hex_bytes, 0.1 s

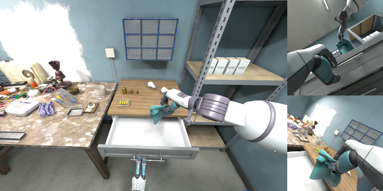R 123 409 443, -23 89 39, -46 -46 76, 2, tips 34 47 154, 30 73 156, 6 64 153. L -7 690 267, 10 15 98, -1 99 -15, 40, tips 21 -27 153, 30 -88 155, 5 -88 154. Base. Head 0 37. Camera 1403, 0 60 80, 100 0 0

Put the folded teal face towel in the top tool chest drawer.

81381281A7FF83578AFF88008008008008008008008008008078077957E97F980AAA9800800800800800800800800800800800800800800
